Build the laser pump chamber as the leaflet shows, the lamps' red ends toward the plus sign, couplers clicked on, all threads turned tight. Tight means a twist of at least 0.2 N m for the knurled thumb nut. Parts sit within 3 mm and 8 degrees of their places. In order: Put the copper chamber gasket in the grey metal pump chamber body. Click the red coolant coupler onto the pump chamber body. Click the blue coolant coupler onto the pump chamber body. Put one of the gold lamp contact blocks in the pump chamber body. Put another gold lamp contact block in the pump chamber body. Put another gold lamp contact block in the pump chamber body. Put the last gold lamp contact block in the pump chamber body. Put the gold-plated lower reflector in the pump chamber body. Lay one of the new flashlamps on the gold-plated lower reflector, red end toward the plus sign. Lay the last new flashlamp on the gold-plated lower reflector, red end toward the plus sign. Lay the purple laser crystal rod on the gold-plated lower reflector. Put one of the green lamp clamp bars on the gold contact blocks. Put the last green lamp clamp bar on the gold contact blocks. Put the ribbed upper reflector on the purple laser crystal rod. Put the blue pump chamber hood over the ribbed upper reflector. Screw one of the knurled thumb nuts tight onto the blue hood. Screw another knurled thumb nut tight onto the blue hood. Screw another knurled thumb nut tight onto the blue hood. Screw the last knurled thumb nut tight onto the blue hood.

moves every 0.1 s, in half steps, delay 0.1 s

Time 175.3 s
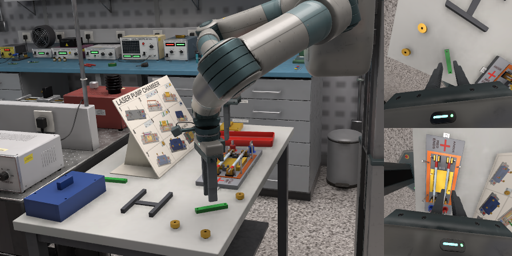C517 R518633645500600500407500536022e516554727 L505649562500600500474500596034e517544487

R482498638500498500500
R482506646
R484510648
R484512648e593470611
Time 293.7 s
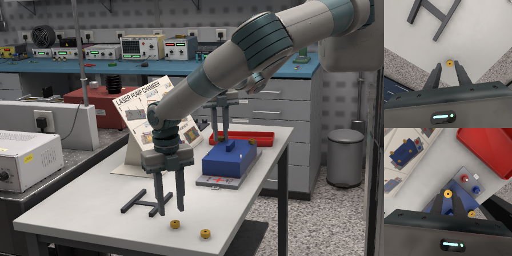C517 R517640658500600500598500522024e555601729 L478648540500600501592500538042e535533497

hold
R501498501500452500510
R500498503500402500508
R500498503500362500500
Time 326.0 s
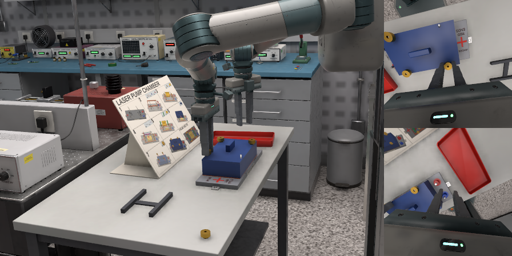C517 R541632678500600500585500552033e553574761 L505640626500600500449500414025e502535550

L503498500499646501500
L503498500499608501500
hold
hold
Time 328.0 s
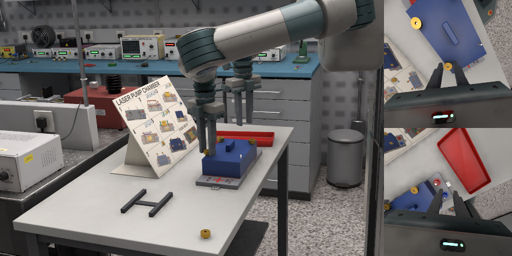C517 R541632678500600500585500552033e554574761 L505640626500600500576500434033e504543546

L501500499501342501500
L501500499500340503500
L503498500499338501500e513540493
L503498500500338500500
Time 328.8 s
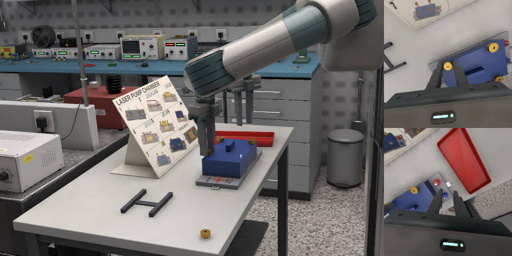C517 R541632678500600500585500552033e554574761 L505640626500600500550500587033e509556543

L503498500500338500500
L503498500500338500500e518544501
L503500500499338501500
L501498499499382501500
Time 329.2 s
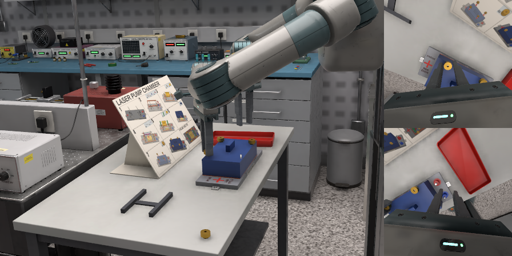C517 R541632678500600500585500552033e554574761 L505640626500600500464500593033e512564542

L501500499499476501500
L501498499500566500485
L500498500500626500500e480460503
L501498501500650500500
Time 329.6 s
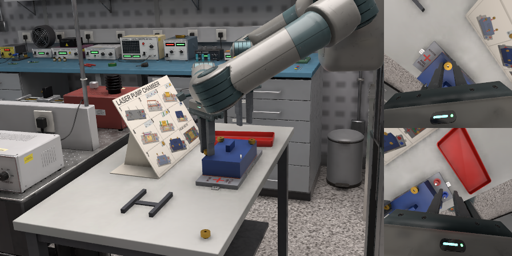C517 R541632678500600500585500552033e554574761 L505640626500600500452500588025e513566542

L503498500500660500500
L503498500500662500500e479450508
L503498500500662500492
L503498500500662500500
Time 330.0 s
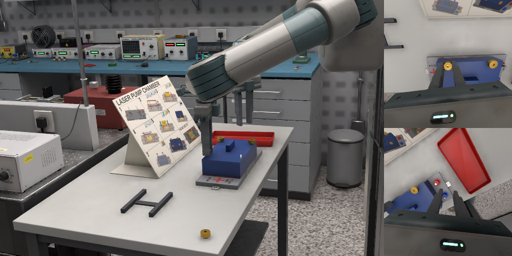C517 R541632678500600500585500552033e553574761 L505640626500600500536500593025e510559542

L503498500500662500500
L503498500499662499500
L503498500499662499500e482454516
L503498500499662499500
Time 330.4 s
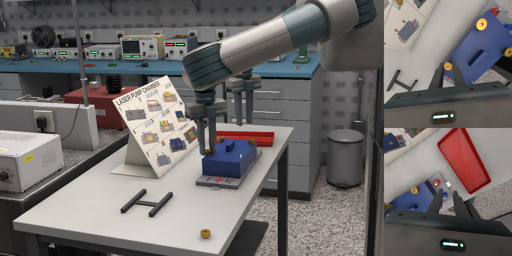C517 R541632678500600500585500552033e554574761 L505640626500600500595500531024e507552543

L503498500500660500500
L503498500500658500500
L503498500500656500500e486458517
L503498500500654500500
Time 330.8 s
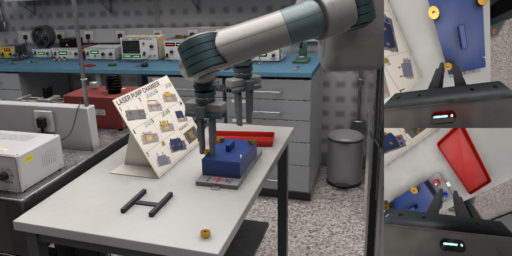C517 R541632678500600500585500552033e554574761 L505640626500600500584500446024e505546545

L503498500500654500500
L503498500499654501500
L503498500499656501500
L503498500499656501500
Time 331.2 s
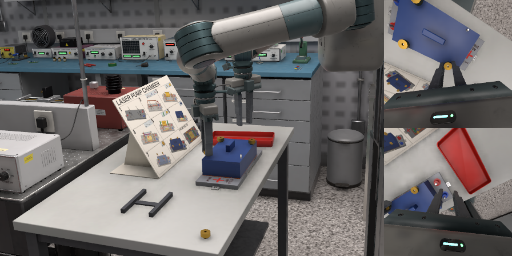C517 R541632678500600500585500552033e554574761 L505640626500600500515500401024e503539548

L503498500497656500500e489462523
L503498500497654500500
L503498500497654500500
L503498500497652500500e491466527
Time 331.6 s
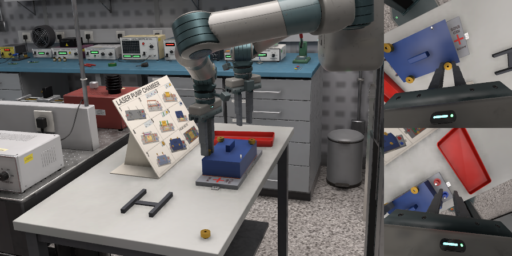C517 R541632678500600500585500552033e554573761 L505640626500600500436500424024e502534550

L503498500499616501500
L501498499500570500500
hold
hold
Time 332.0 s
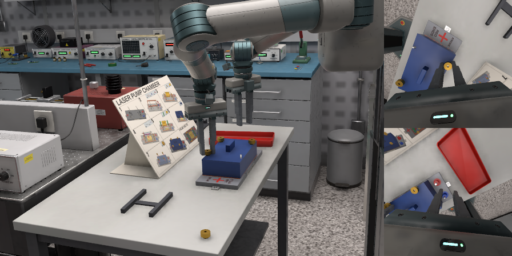C517 R541632678500600500585500552033e554574761 L505640626500600500404500473024e501529553

hold
hold
L503498500500452500510
L501496501500402500509e503516491
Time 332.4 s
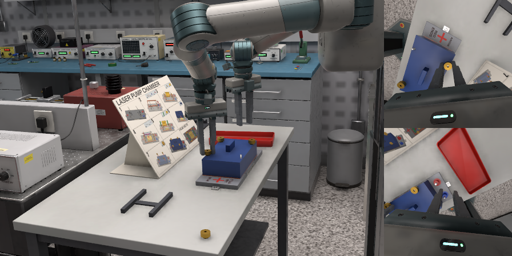C517 R541632678500600500585500552033e554574761 L505640626500600500403500475024e500529553

L501496501500364500500
L503496500500350500500
L501498499500346500500
L501498499501342501500
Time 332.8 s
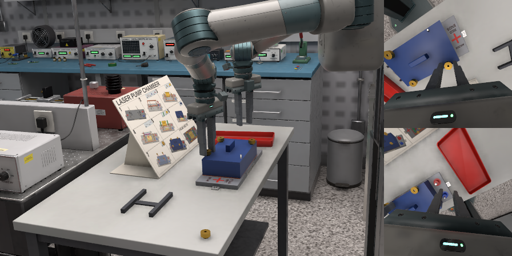C517 R541632678500600500585500552033e554573761 L505639626500600500443500418033e501532551

L501500499501340501500e510540484
L503498500500340500500
L503498500500338500500
L501498499500338500500
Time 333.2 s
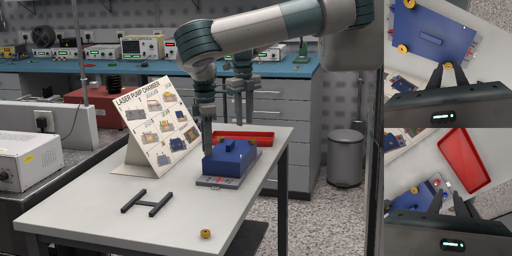C517 R541632678500600500585500552033e554574761 L505639626500600500526500403033e503538548

L501500499500338500500e511538486
L503500500501340501500
L503498500501340501500
L503498500500338500500
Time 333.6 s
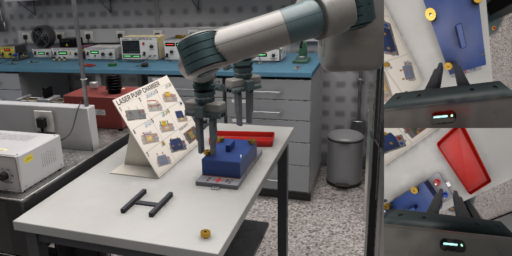C517 R541632678500600500585500552033e554574761 L505640626500600500591500459033e504545546

L501498499500338500500e514540491
L501498499500338500500
L501500499499338501500
L503500500499338501500e514542494
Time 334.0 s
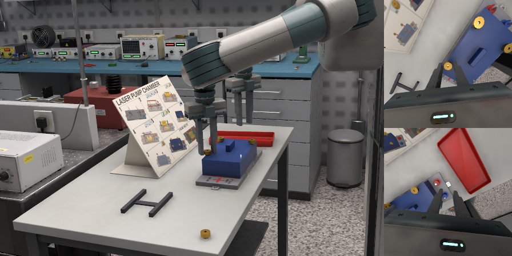C517 R541632678500600500585500552033e554573761 L505639626500600500589500545033e507551544

L503498500499338501500
L503498500501340501500
L503498500501340501500e518542495
L501500499500340500500
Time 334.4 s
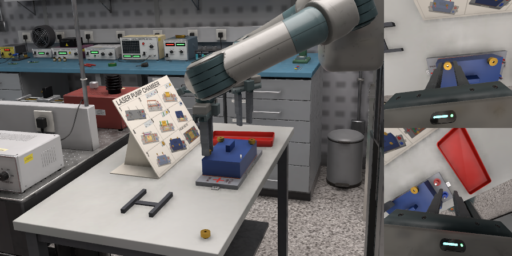C517 R541632678500600500585500552033e554574761 L505639626500600500521500598033e509558543

L501498499500338500500
L501500499500348500500
L501498499499428501500
L503500500499524501483e493490504
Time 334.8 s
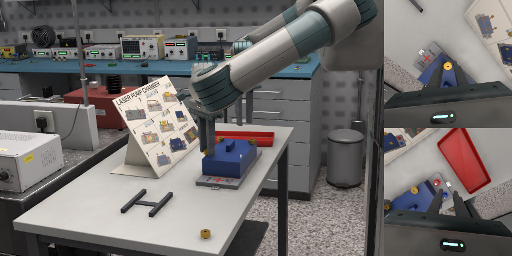C517 R541632678500600500585500552033e554573761 L505640626500600500440500580033e513565542

L501498501499604501500
L501498501500642500500
L501498501500656500500
L501498501500660500500e479452508
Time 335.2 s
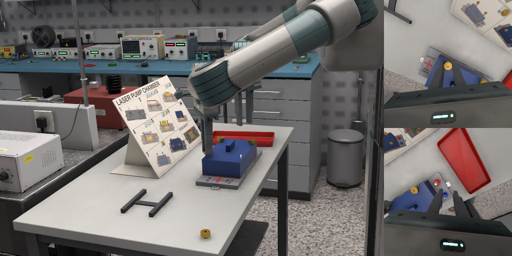C517 R541632678500600500585500552033e554574761 L505640626500600500485500599024e511563542

L501498501500662500490
L501498501500662500500
L501498501500662500500
L501498501500662500500e482452510
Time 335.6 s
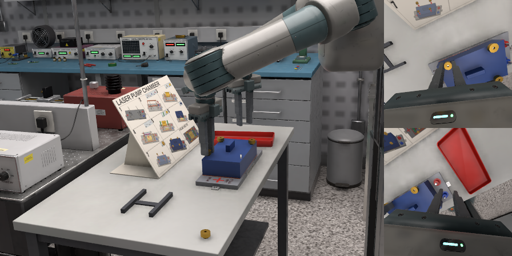C517 R541632678500600500585500552033e554574761 L505640626500600500567500574024e508556543

L501498501500664500500
L501498501500664500500
L503498500500660500500
L503498500500658500500
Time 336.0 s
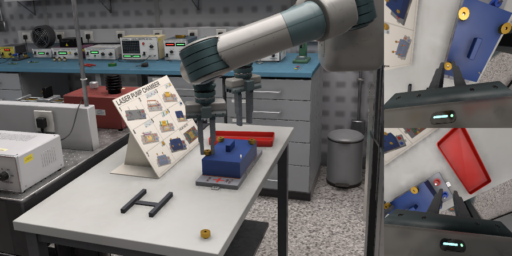C517 R541632678500600500585500552033e554574761 L505640626500600500600500494023e506549545

L501498499500656500500e488462516
L501498499500656500500
L500498500500654500500
L500498500499654501500e488460522
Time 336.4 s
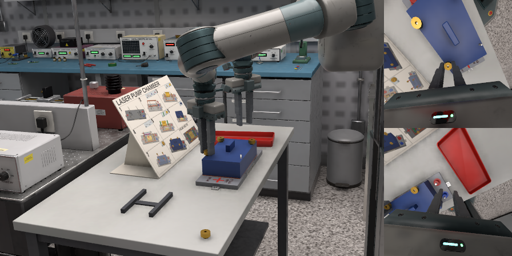C517 R541632678500600500585500552033e554574761 L505640626500600500560500420023e504543546

L500498500499654501500
L500498500499656501500
L500498500499642501500
L500498500500620500500
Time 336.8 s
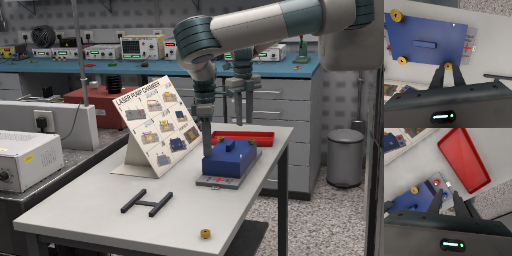C517 R541632678500600500585500552033e554573761 L505640626500600500480500402023e502537549

L501498501500594500500
L501498501500572500500e495482514
L501498501500550500500
hold
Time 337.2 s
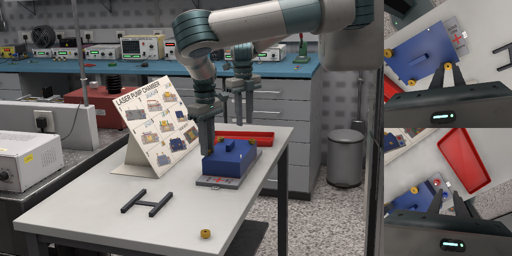C517 R541632678500600500585500552033e554573761 L505640626500600500434500425023e501533551

hold
hold
hold
hold
L501498501500514503500
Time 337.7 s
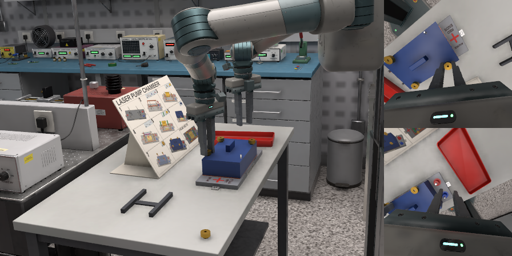C517 R541632678500600500585500552033e554574761 L505640626500600500428500430023e501532552

L501498501500528503500
L501498501500540503500
L501498501501544501500
L501498501501546501500
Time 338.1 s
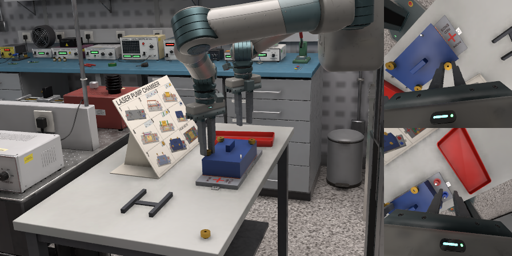C517 R541632678500600500585500552033e554574761 L505640626500600500420500440023e501531552

L501498501501544501500
L501498501500534500500
hold
hold
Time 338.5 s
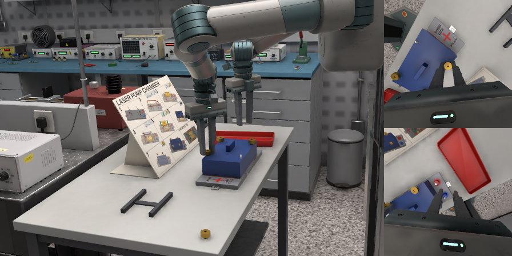C517 R541632678500600500585500552033e554574761 L505640626500600500410500457023e501530552

hold
hold
hold
L503498500501504501510
L503496500
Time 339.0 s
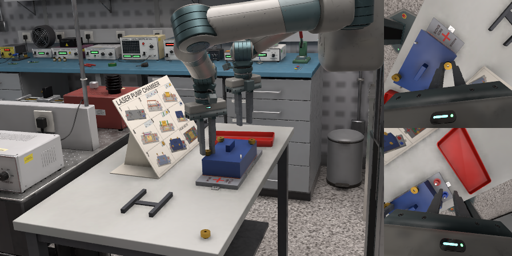C517 R541632678500600500585500552033e554574761 L505640626500600500409500459023e501530553

hold
L503492497
L503482497
L503470497
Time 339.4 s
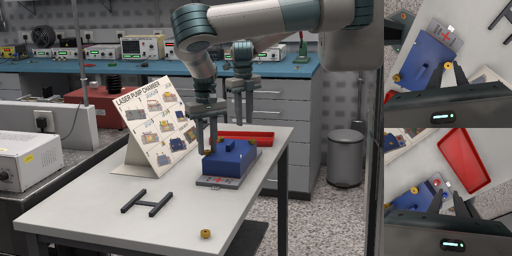C517 R541632678500600500585500552033e554574761 L505639626499600501408500461033e501530552

L501462490500490500500
L501460479500476500509e505474480
L502466460500454500500e510478463
L503474442500430500500
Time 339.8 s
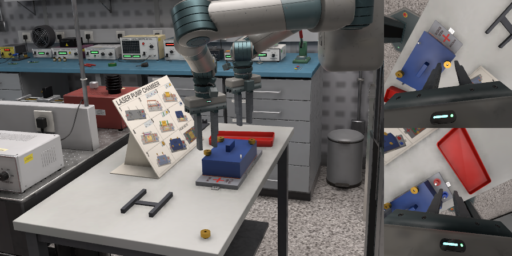C517 R541632678500600500585500552033e554574761 L505634624499600501411500454042e501526550

L501484421500406500500
L502494405501386499500
L500504392501374499500
L500510384501368499500e555522387
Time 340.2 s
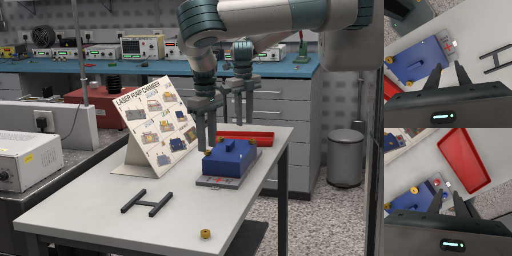C517 R541632678500600500585500552033e554574761 L505631612499600501445500416042e505525538

L497516373500366500500e565522382
L498524366500368500500e574522382
L495530360500374500500
L492536357500380500500
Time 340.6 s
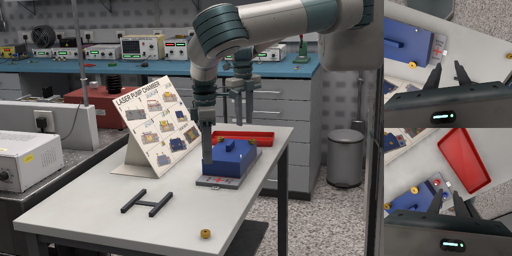C517 R541632678500600500585500552033e554573761 L504634592499600501515501401042e515529519

L488538356500388500500
L488538356500390500500
L488536356500388500500e587510417
L489530355500382500500
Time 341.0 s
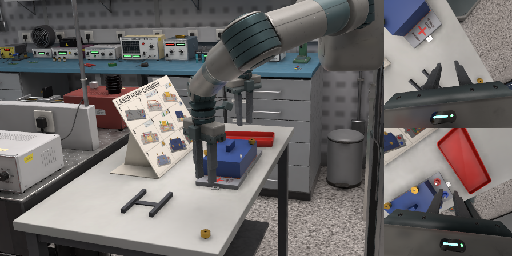C517 R541632677500600500585500552033e554573761 L502641569499600500571501430042e530533501

L488522356500376500500
L489516357500372500500
L488510364500372500500
L490506374500376500500
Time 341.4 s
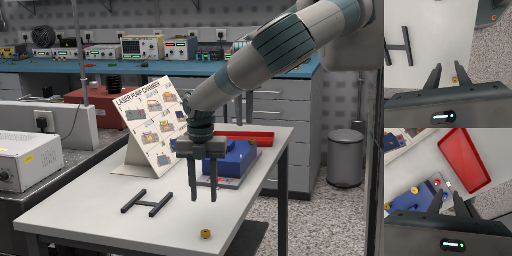C517 R541632677500600500585500552033e554573761 L500645546500600501600500490042e544534489

L492504393500392500500e547492471
L492506412499408501500
L496510435499432501500
L498512456499454501500
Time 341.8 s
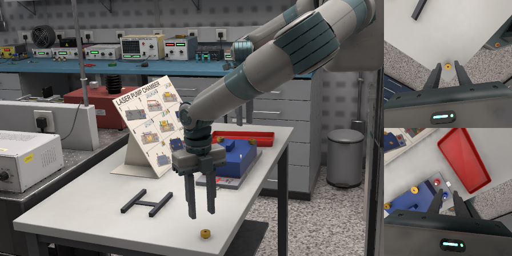C517 R541632677500600500585500552033e554574761 L498646529500600501588500548042e554533483

L501508476500474500500
hold
hold
hold
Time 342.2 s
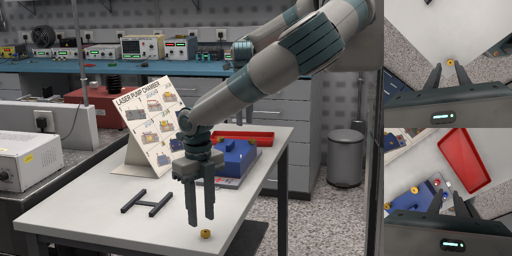C517 R541632677500600500585500552033e553574761 L498648524500600501579500561042e556533482

L501498501
hold
L503500503
L509508503497498500500
L514518505
L516526504
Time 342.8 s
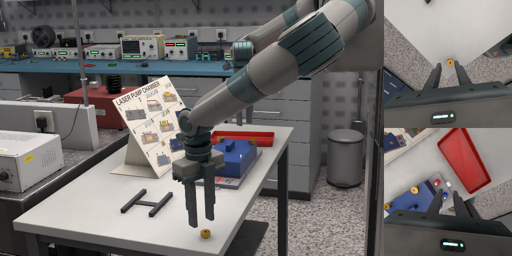C517 R541632677500600500585500552033e553574761 L498649524500600500579500561042e556533482

L513532504500498500500
L509534503
L506534503500498500500
L503530503
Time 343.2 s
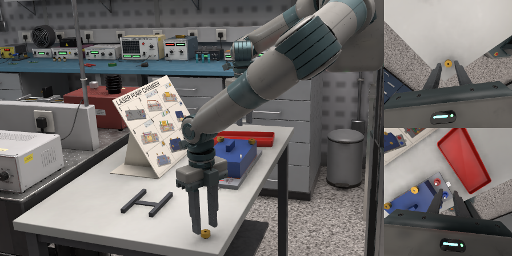C517 R541632677500600500585500552033e553574761 L500654525500600500578500562042e555535483

L501522501
L501512501
hold
hold
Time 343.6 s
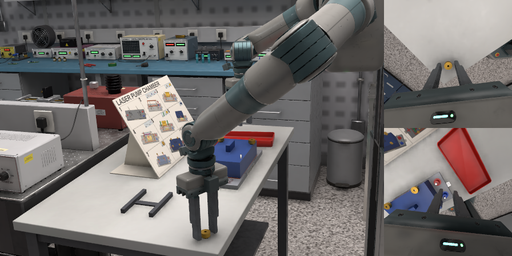C517 R541632677500600500585500552033e553574761 L500658525500600500578500563042e553537484

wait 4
L503496503
hold
hold
hold
L501498501500500500473
hold
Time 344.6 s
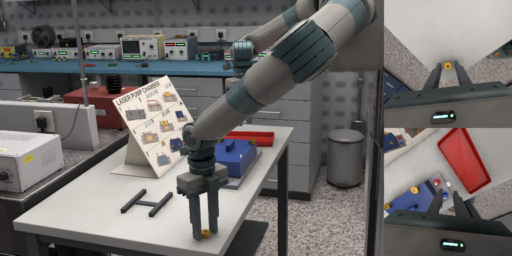C517 R541632677500600500585500552033e553574761 L500658525500600500578500563042e553537484

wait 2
L503496503
L503484503
L504470507500498500490
L508458518500492500500
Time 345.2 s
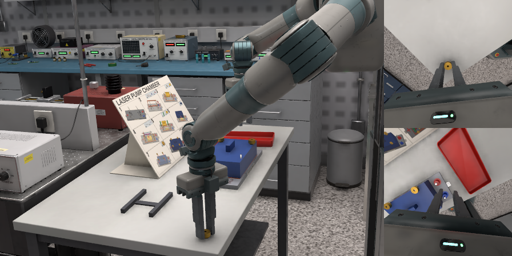C517 R541632677500600500585500552033e553574761 L500658525500600500578500563023e553537484

L514454535500486500500
L521454559500476500500
L529456583500466500500
L536460604500456500500e471498516
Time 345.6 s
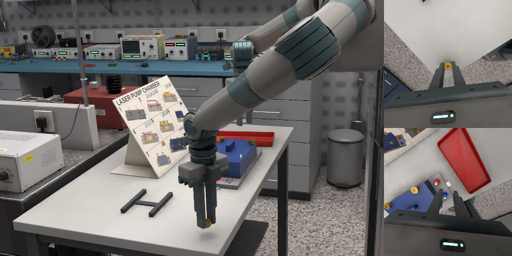C517 R541632677500600500585500552033e553574761 L502651529500600500574500568023e554535483

L542462618500448500500e455500527
L545464626500442500500e450510532
L547466630500434500500e442512538
L547468630500426500500
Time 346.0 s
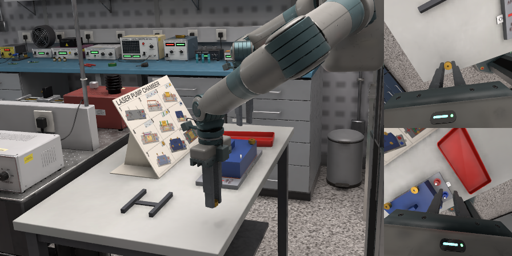C517 R541632677500600500585500552033e554574761 L507645547500600499554501584023e549535486

L547470630501420501500
L547472630501416501500
L547472630503412500500
L547470630501412499500e421536580
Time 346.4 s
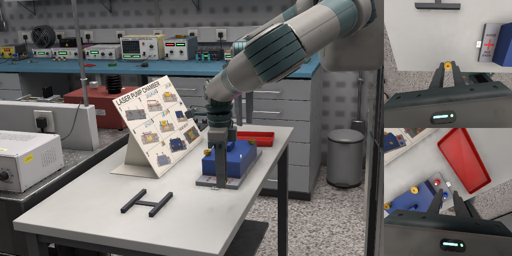C517 R541632677500600500585500552033e554574761 L514641567499600499514501599023e539539494

L548470632501414499500e419538591
L548470632500418500500e418540601
L550472630500420500500e422546608
L550472625500426500500e429548612
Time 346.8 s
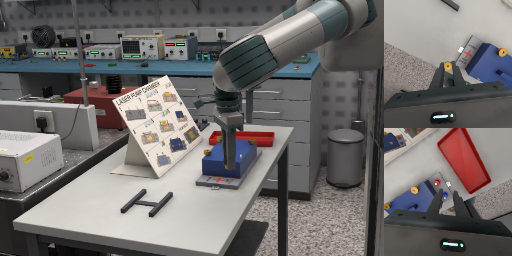C517 R541632677500600500585500552033e554573761 L521636588500600500468500595023e527546507

L547476616500432500500e438546612
L542482601500442500500e449540600
L533488584501452501500
L526496563501464501500
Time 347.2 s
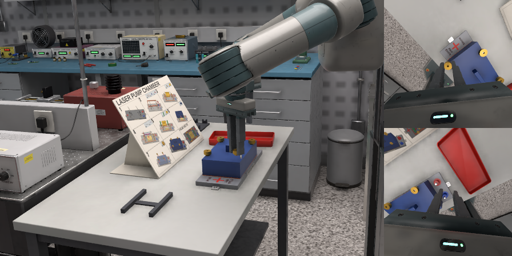C517 R541632678500600500585500552033e554573761 L528633607500600499435501576023e516553525

L519502543503476500500
L510504524501486499500
L506502511
hold
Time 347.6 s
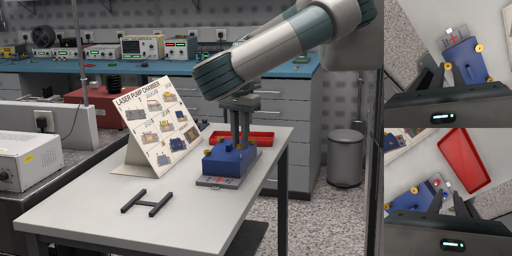C517 R541632678500600500585500552033e554574761 L531633616500600500423500564023e513557533

hold
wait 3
L503500497
hold
hold
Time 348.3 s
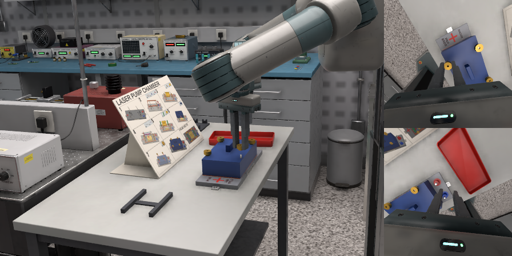C517 R541632678500600500585500552033e554574761 L532633616500600500423500563023e513558534

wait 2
L503500500
L501506499499498501500
L501510499
L501512499
